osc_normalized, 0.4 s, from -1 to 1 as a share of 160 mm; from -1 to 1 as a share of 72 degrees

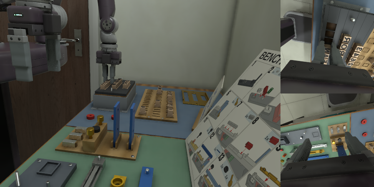R 280 -226 199, 0 0 -100, -1 100 0, 94. L 308 186 81, 0 -1 -100, 100 0 0, 18. Base. Camera 551 -617 292, -12 95 -30, 99 15 5

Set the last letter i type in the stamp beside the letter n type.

[0.000, 0.000, 0.000, 0.000, 0.000, 0.000, -1.00, 0.015, -0.007, 0.086, 0.000, 0.000, 0.000, 0.34, 0.000, 0.000, 0.000]
